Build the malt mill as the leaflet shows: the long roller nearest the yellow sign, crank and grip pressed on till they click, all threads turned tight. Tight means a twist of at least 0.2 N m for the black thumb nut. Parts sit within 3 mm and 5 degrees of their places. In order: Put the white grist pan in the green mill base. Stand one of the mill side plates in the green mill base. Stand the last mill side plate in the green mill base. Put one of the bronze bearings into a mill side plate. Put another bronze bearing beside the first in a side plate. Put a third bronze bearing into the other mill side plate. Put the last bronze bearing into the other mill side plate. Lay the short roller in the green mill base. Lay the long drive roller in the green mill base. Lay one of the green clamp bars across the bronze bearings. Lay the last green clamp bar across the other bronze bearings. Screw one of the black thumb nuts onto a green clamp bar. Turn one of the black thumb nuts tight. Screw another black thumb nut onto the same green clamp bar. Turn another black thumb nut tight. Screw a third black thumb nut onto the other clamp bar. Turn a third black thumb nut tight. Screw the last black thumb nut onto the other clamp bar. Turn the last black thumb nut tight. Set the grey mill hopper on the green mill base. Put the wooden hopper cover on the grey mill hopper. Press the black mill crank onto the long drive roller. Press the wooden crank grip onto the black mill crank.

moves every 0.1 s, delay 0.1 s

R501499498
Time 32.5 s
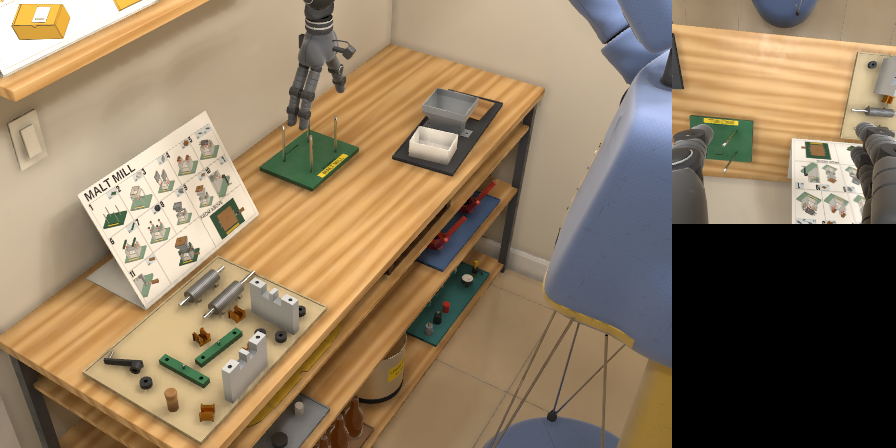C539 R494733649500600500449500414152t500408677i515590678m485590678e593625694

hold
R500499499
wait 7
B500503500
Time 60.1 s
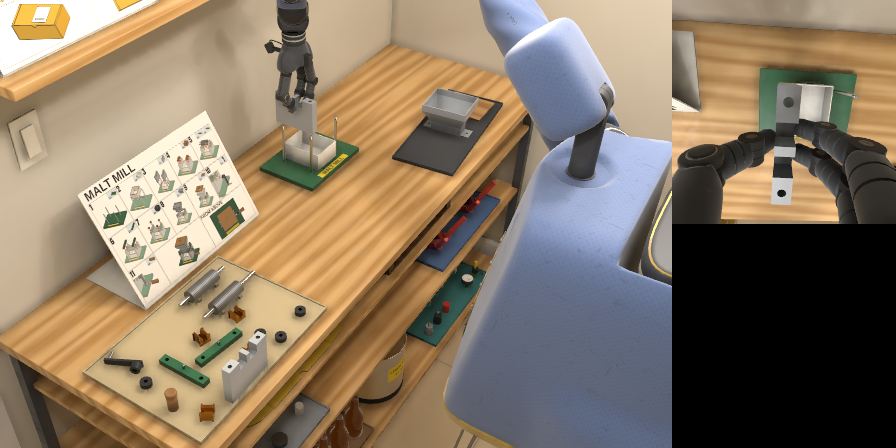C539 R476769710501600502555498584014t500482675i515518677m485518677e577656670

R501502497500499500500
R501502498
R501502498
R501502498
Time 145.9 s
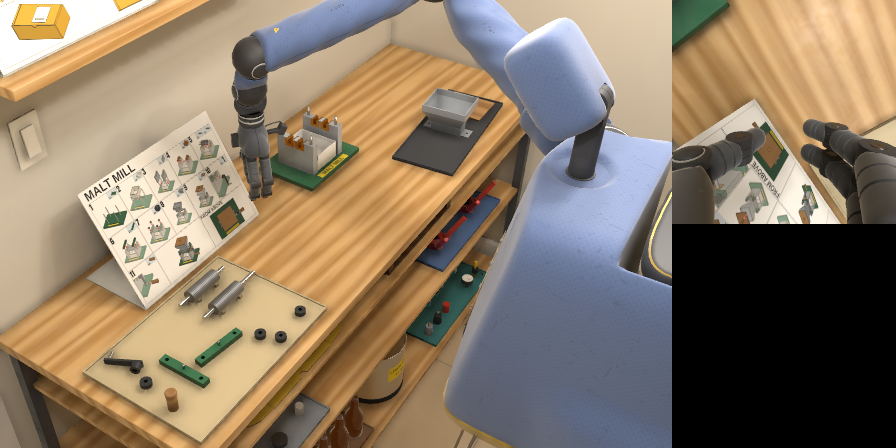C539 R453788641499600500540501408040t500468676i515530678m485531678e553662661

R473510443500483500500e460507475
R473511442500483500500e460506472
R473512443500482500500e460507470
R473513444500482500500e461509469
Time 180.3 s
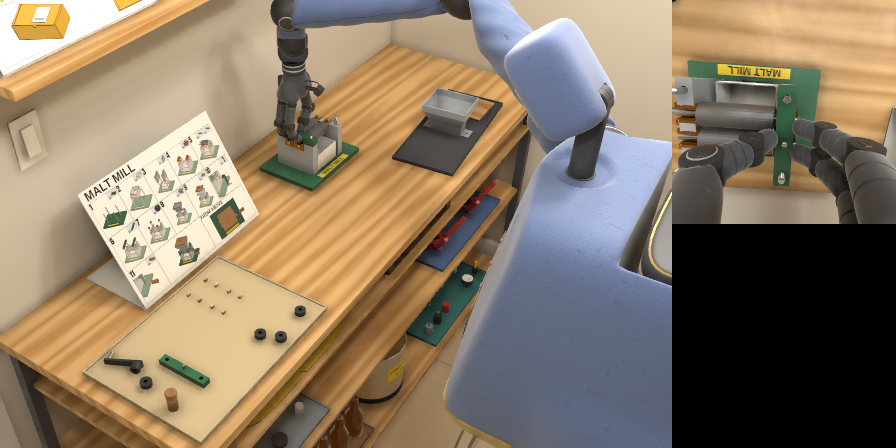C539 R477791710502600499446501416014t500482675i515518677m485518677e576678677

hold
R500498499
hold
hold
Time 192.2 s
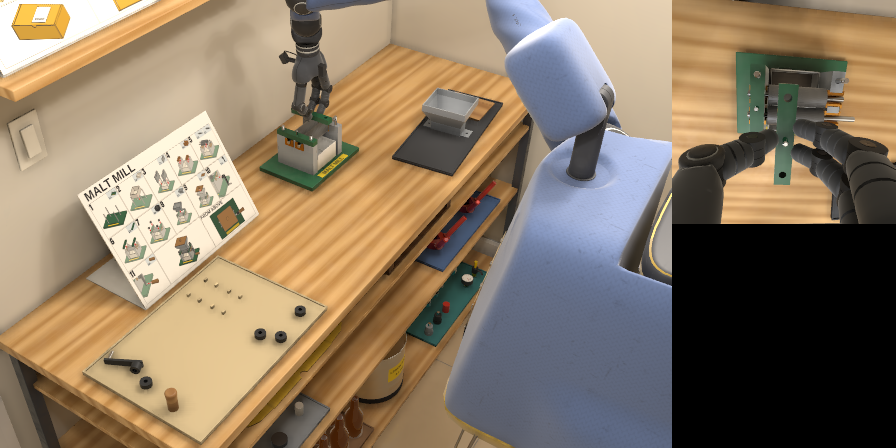C539 R487778718504600505554494584014t500482675i515519677m485519677e582660673

R514506542
R509507526502500500500
R505507512
R502504503
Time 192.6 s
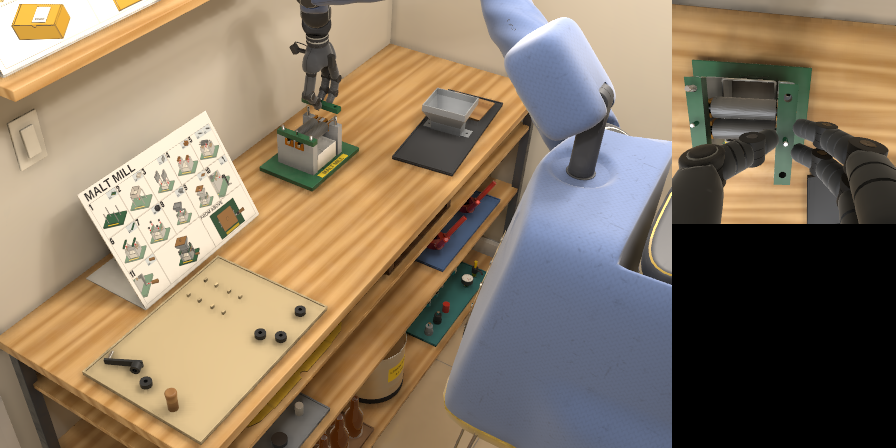C539 R493782735505600506554492584014t500482675i515519677m485519677e581664674

R500501500
hold
hold
hold
hold
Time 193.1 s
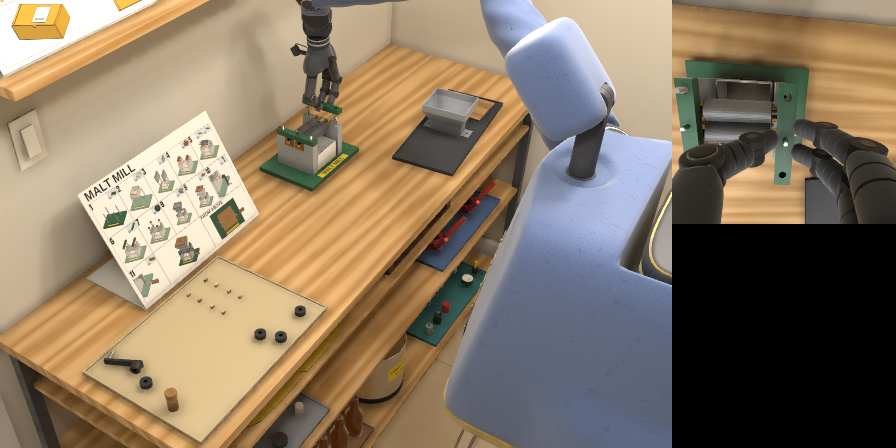C539 R493783736505600507554492584014t500482675i515519677m485519677e581665675

hold
R500497497
hold
R500497498
Rt500521491m500480492
hold
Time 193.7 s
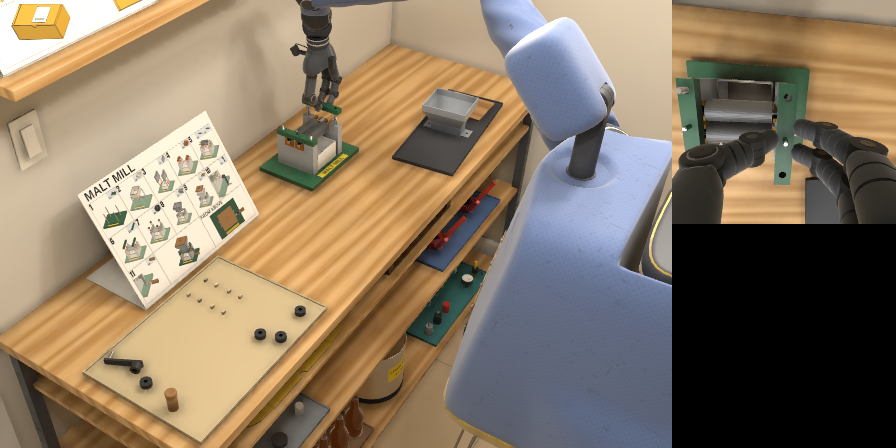C539 R493783735505600507554492584014t500482675i515519677m485519677e581665675

hold
R501499498498499502500
R502502498495499505500
R503503499494500506500
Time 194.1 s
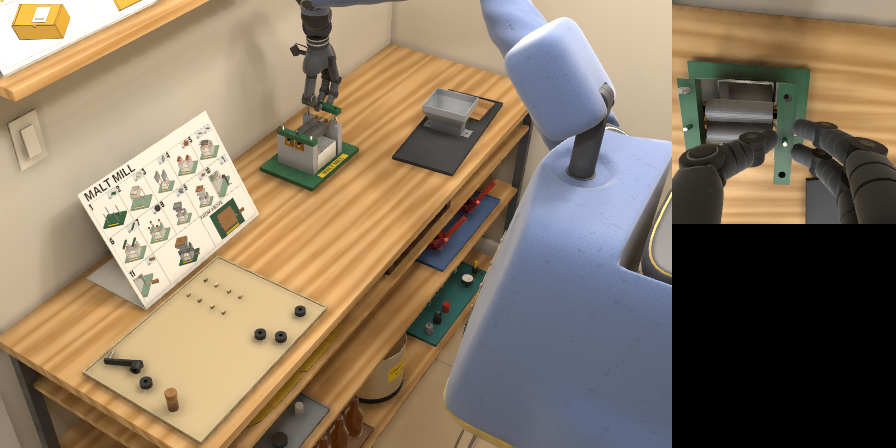C539 R492783735504600506554493584014t500482675i515519677m485518677e581665675

R503504499
R501504498
R500504497
R500503498
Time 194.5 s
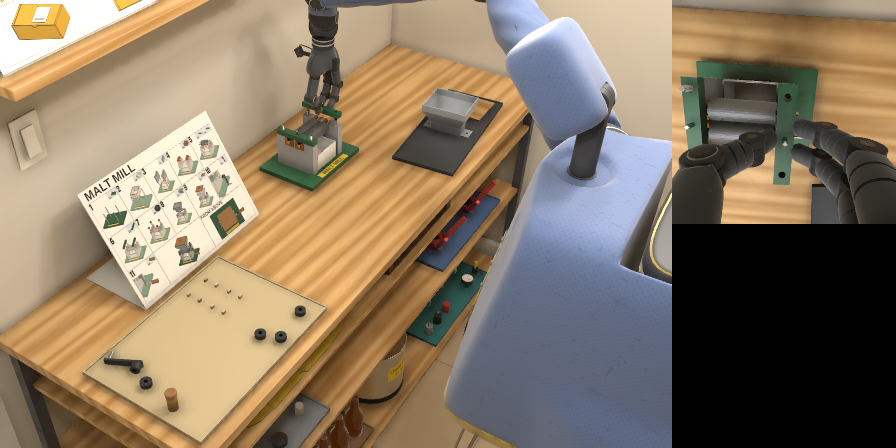C539 R493785735499600500554501584014t500482675i515519677m485518677e585668677

R500504498
R500504498e496513502
R501502499e498514503
Re498514503
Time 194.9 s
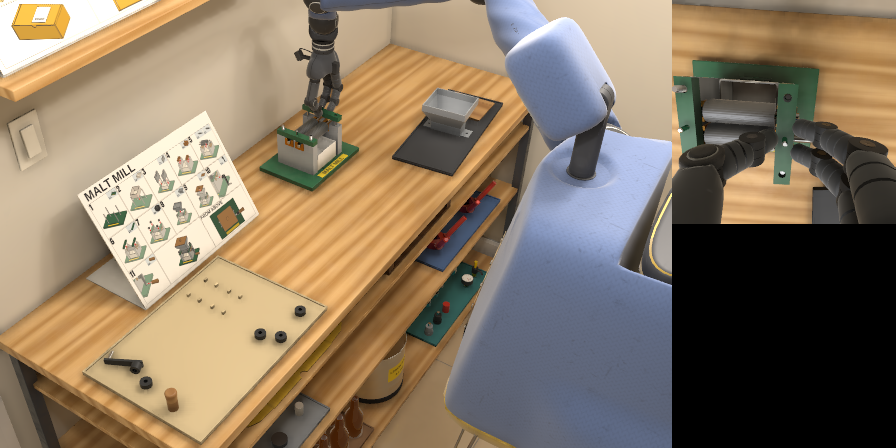C539 R493788735499600500554500584014t500482675i515518677m485518677e585670678

R500499498
R500499497
R499498498
hold
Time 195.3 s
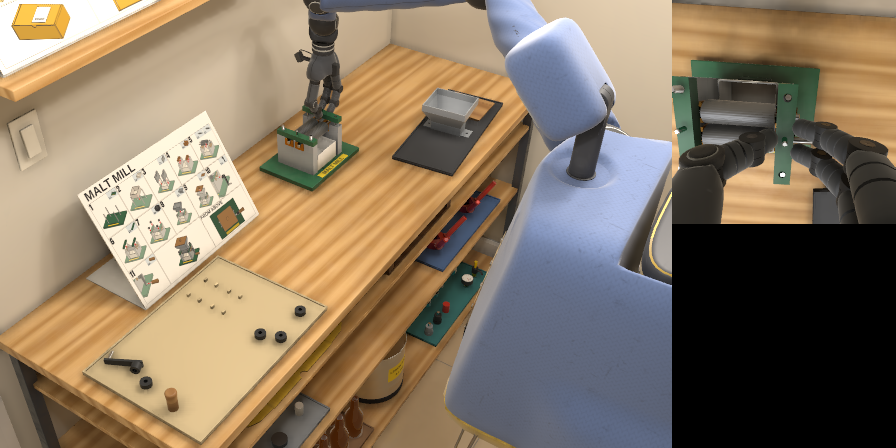C539 R493789735499600500554500584014t500482676i515518677m485518677e586672678

R500498498
R501498497
R501499498
hold
R500501498
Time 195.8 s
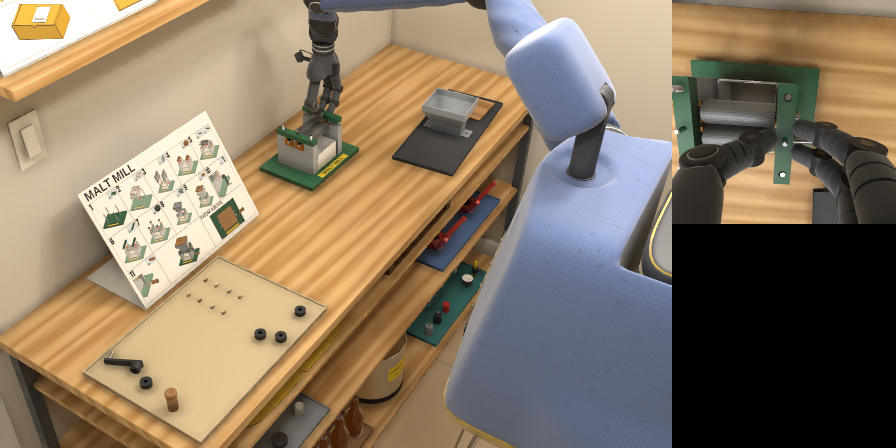C539 R493789735498600500554500584014t500482676i515518677m485518677e586672679

R500503498
R500505498
R500506498
hold
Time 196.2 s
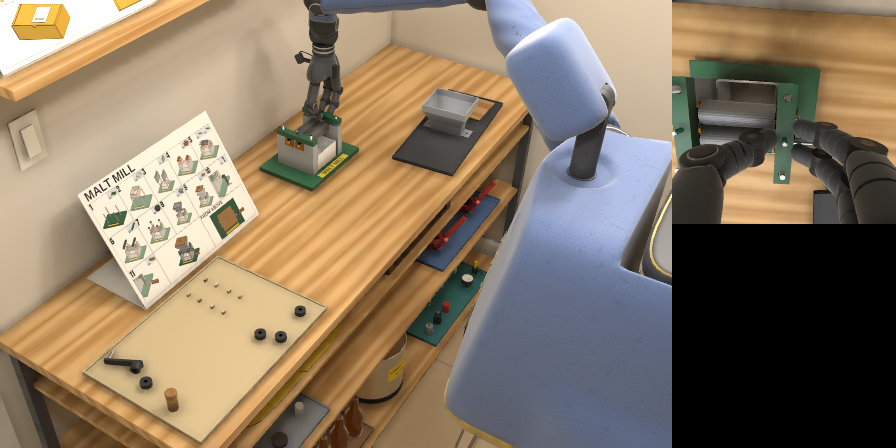C539 R493790735498600501554500584014t500482676i515518677m485518677e586673679

hold
hold
R501500498t500514494i500489496m500488495
Rt500502499i500498499m500498499
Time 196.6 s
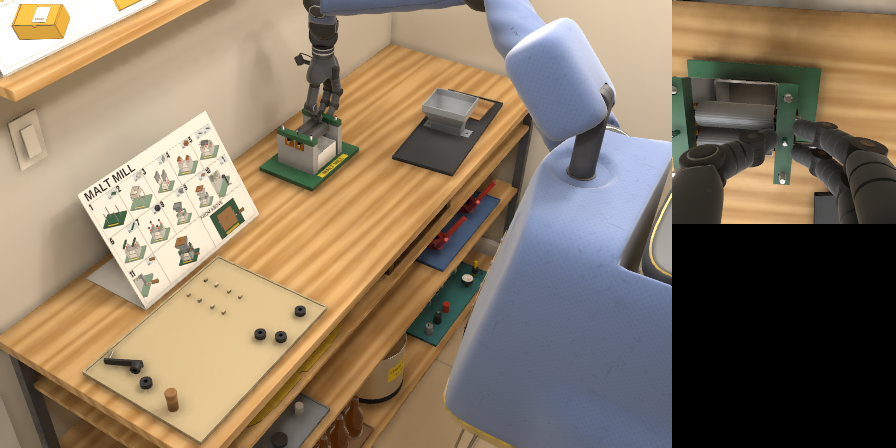C539 R493791735498600500554501584014t500482676i515518677m485518677e586674679

Rt500499500i500501500m500501500
Rt500497500i500502500m500502500
Rt500496500i500502500m500503500
Rt500492501i500505500m500505500
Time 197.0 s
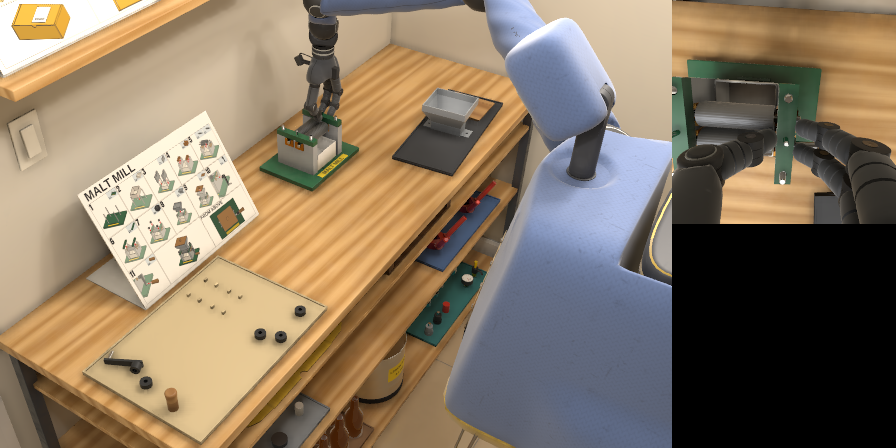C539 R493791735498600500554501584018t500481675i515522677m485522678e586674679

Rt500490501i500506500m500505500
Rt500490502i500504501
Rt500491502
Rt500493502
